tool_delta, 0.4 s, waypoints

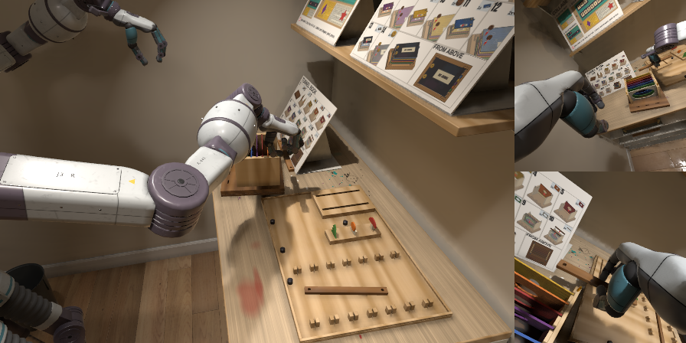R 69 575 980, 7 100 1, 100 -7 7, 4, tips 24 40 133, 27 73 135, 9 55 78. L -385 284 1200, 10 99 4, -94 11 -33, 30, tips 21 -33 153, 30 -83 155, 6 -83 155. Base. Camera 746, -3 54 84, 100 5 0

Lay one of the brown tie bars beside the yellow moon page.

R604485483499500500496t501510496i501490495m500500500 L500500499500500500499t500500500 B501500500
